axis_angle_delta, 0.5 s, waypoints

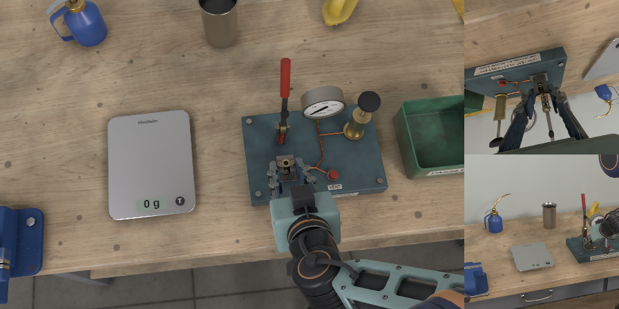R 189 387 93, 52 53 -66, -73 68 -3, 33. Camera -57 280 889, 25 24 -94, 63 -78 -3

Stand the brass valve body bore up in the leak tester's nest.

position: 0.0 -0.1 0.0; rotation: -0.94 0.33 -0.01 0.7; gripper: 5.0
